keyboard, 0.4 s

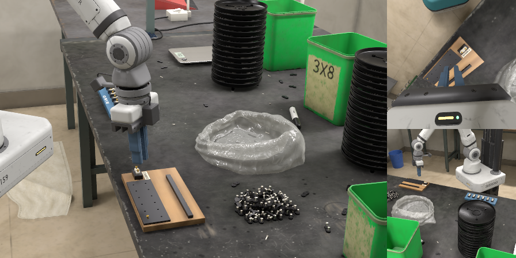R -92 536 1033, 9 100 -3, 42 -1 91, 12. Camera 1385, 1 42 91, 100 -3 0

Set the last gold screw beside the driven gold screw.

> d15 f15 s79 q23 l1
